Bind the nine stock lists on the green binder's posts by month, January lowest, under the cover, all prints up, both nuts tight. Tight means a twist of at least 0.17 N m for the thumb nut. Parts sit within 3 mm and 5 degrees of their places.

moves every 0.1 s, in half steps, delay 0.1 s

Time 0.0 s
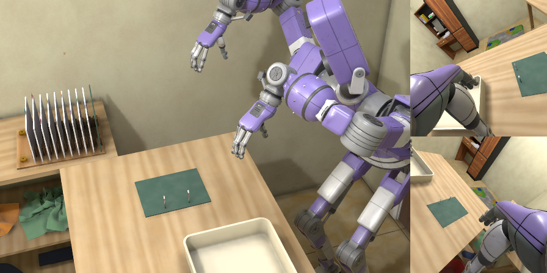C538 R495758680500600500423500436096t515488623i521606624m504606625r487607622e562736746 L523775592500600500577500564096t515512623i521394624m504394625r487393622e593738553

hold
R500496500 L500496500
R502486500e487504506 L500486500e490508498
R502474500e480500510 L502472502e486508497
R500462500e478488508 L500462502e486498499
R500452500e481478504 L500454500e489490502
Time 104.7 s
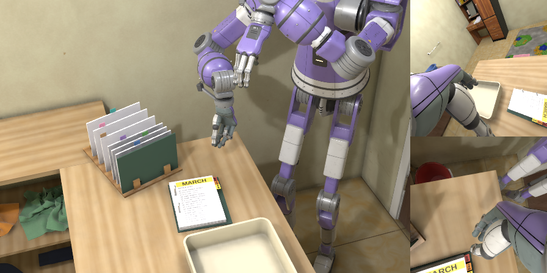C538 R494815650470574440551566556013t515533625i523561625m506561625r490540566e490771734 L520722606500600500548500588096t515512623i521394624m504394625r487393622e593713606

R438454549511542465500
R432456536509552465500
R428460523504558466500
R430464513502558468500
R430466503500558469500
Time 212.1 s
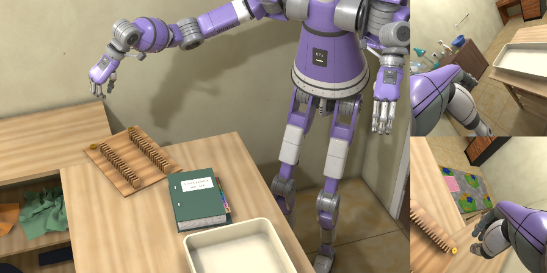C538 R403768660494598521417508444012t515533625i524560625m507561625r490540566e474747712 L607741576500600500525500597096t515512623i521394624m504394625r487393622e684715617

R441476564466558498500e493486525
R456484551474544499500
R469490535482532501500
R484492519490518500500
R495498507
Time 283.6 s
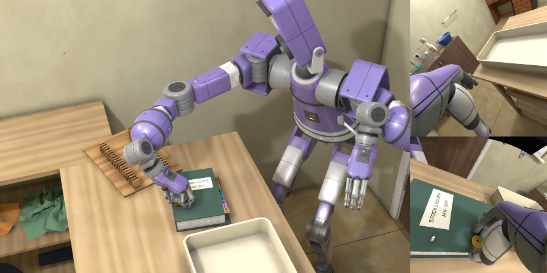C538 R466824583501600500597500474033t514523624i523570625m506571626r490540566e468776653 L592789555500600500532500595096t515512623i521394624m504394625r487393622e668776582

hold
Rt500503500i500496500m500496500
Rt500503500i500496500m500496500
Rm500496500
Rt500503500i500496500m500501500
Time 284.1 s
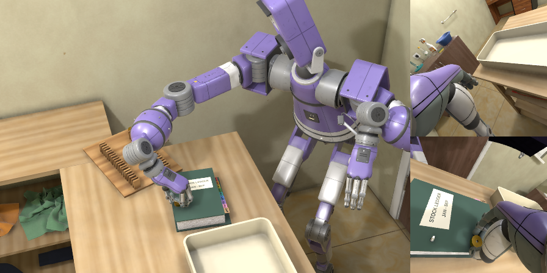C538 R466824583500600500597500474021t515528624i523564625m506563625r490540566e467776653 L592789555500600500532500595096t515512623i521394624m504394625r487393622e668776582

Rt500498500i500496500m500501500
Ri500498500
Rt500507498i500498499m500496499r500500499
Rt501515496i499494497m500492497r500500497
Rt501516496
R500500500500502500500i499493498m499492497r500500497
R500498500500510500500r500500497
R500498500500518500500
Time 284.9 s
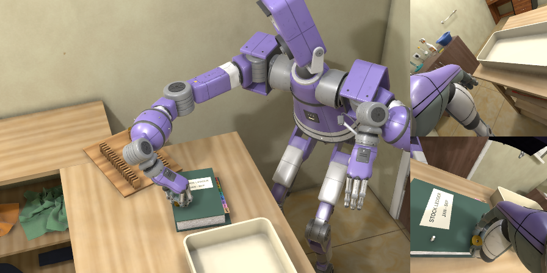C538 R466825583500600500596500473017t515530624i524562625m506562625r490540563e467776654 L592789555500600500532500595096t515512623i521394624m504394625r487393622e668776582

R500500500500526500500i499494498r500500497
R500500500500526500500
Rt503514496m500494498r500501497
Rt504515496i498493498m500493497
Rt504517495i498492498m500492497r500501498
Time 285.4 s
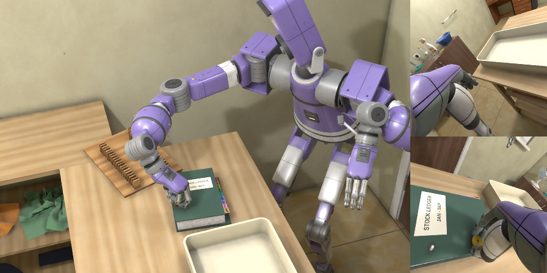C538 R466825583500600500590500457016t513531624i524561625m506562625r490541558e464777659 L592789555500600500532500595096t515512623i521394624m504394625r487393622e668776582

R500500500500506500500t505519494i498491497m500491496r500501498
R500500500500518500500t505520493m500490496
R500500498500526500500r500501499
R500500498498524500500r500501499
R500500498498518500500
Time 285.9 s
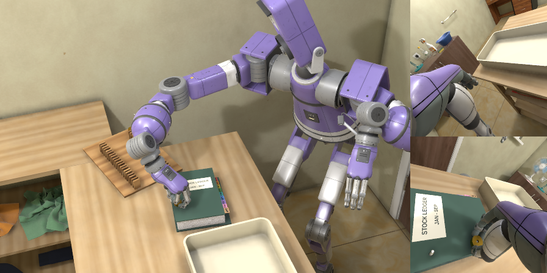C538 R466825583500600501584500446015t512531624i524561625m506562625r490542556e462777664 L592789555500600500532500595096t515512623i521394624m504394625r487393622e668776582

hold
Rt508520493i498491497
hold
hold
R498500498500510500500t509520493
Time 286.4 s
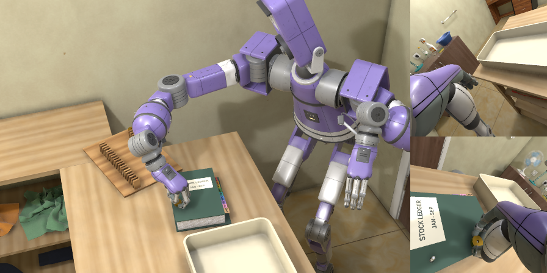C538 R466825584500600500581500442015t512531623i524560625m506562625r490543555e462777665 L592789555500600500532500595096t515512623i521394624m504394625r487393622e668776582

R498500498500520500500e493492517
R500500498500528500500
R500500498500534500500
R500500500500536500500
R500500500500536500500t509520493i497490496
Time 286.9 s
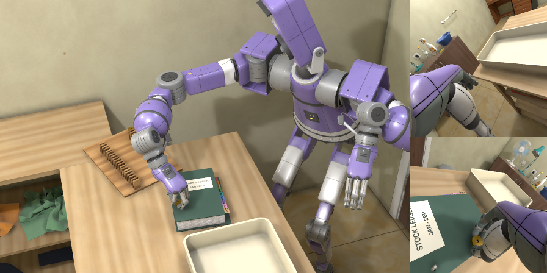C538 R466825583500600500567500425015t513531624i524561625m506562625r490543555e460776672 L592789555500600500532500595096t515512623i521394624m504394625r487393622e668776582

R500500498500532500500
R500500500500524500500
R498500500500514500500
hold
hold
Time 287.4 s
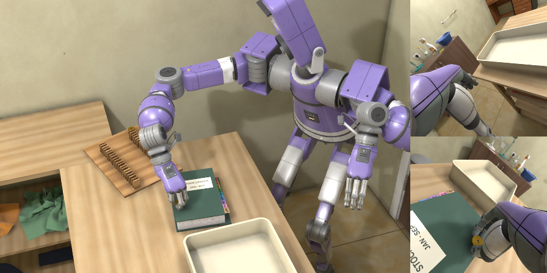C538 R466825583500600500550500413015t514531624i524561625m506561625r490543555e459775676 L592789555500600500532500595096t515512623i521394624m504394625r487393622e668776582

Rt507516495i498492497m500493497
R500498500t502505499i499497499m500497499
Rt500499500i500501500m500501500
Rt500499500i500501500m500501500
Rt501498500i500502500m500502500
Rt501498500i500502500m500502500
Rt501494500i500505500m500506500r500499502
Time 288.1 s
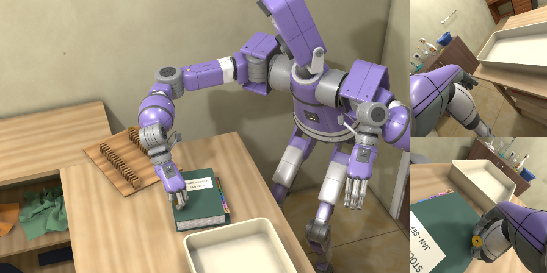C538 R466824583500600500550500413021t514528624i524564625m506564625r490543555e458775676 L592789555500600500532500595096t515512623i521394624m504394625r487393622e668776582

Ri500507500m500507500r500499505
Rr500498508
Rr500498506
Rr500499505
Rr500500503
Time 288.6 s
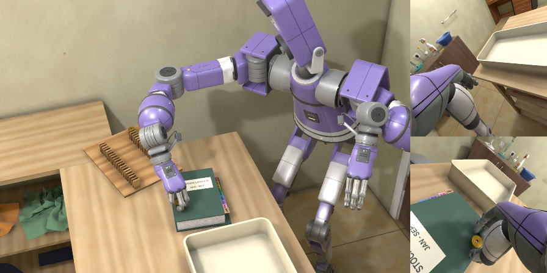C538 R466824583500600500550500413033t514523624i524571625m506571625r490540564e458775676 L592789555500600500532500595096t515512623i521394624m504394625r487393622e668776582

R500498500
R500496500
R500492500
R500480500
R498468502
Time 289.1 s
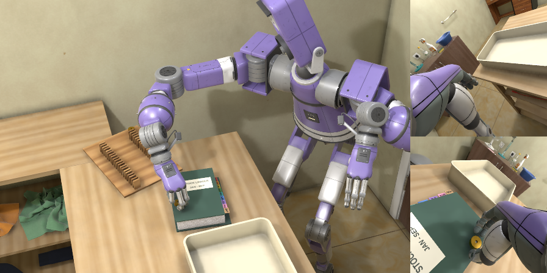C538 R466822583500600500550500413034t514523624i524571625m506571625r490541565e458774676 L592789555500600500532500595096t515512623i521394624m504394625r487393622e668776582

R494474509500506500500e497480516
R490490522500512500500
R477500547500520500500
R466506571500526500500
R458508590500530500500
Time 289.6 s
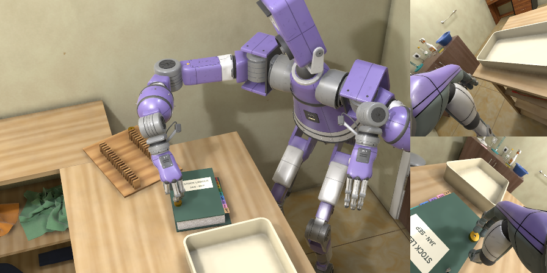C538 R461819593500600500537500407034t514523624i524571625m506571625r490541565e457772688 L592789555500600500532500595096t515512623i521394624m504394625r487393622e668776582

R455508595500528500500
R453506599500528500500
R454506601500528500500
R456504602500526500500
R454504601502526498500
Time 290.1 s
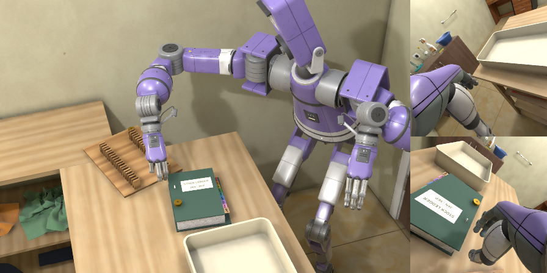C538 R449821619500600499512499401034t514523624i524571625m506571625r490541565e460772715 L592789555500600500532500595096t515512623i521394624m504394625r487393622e668776582

R455502599502526498500
R454502601500526500500
R456502602500524500500
R457500600500524500500
R454500601502526500500e545498565
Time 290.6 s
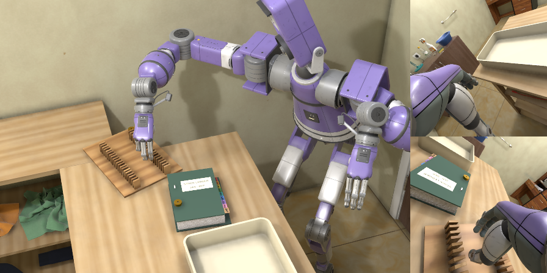C538 R438821645500600499489499401034t514523624i524571625m506571625r490541565e470769736 L592789555500600500532500595096t515512623i521394624m504394625r487393622e668776582

R456500604502526500500e544502559
R456500604500526498500
R456500604500528500500
R456506604502528500500
R457504600502530500500
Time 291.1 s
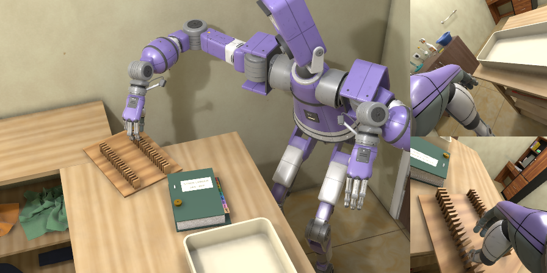C538 R426822672500600500465500406034t514523624i524571625m506571625r490541565e482769750 L592789555500600500532500595096t515512623i521394624m504394625r487393622e668776582

R460510594500530500500e537504531
R465516585500530500500
R476520563500526500500
R484522542502520500500
R492514519502510500500
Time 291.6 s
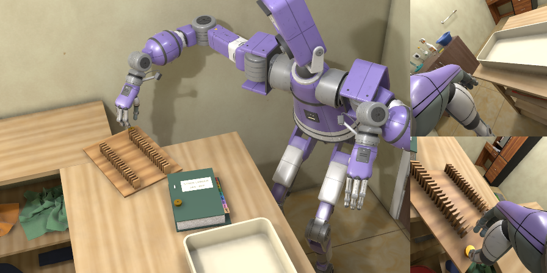C538 R418826692500600500443500418034t514523624i524571625m506571625r490541565e489769756 L592789555500600500532500595096t515512623i521394624m504394625r487393622e668775582

hold
hold
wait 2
R500514498
R500528500
R500532500
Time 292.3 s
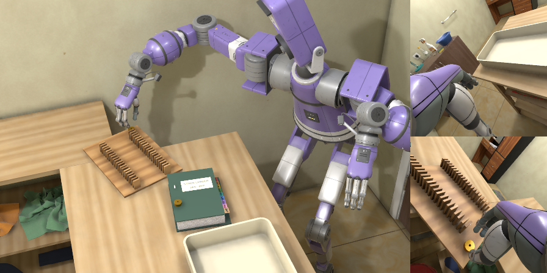C538 R418828692500600500442500418034t514523624i524571625m506571625r490541565e489769756 L592789555500600500532500595096t515512623i521394624m504394625r487393622e668775582

R500526500
R500522500
R500520500
R500512500
hold
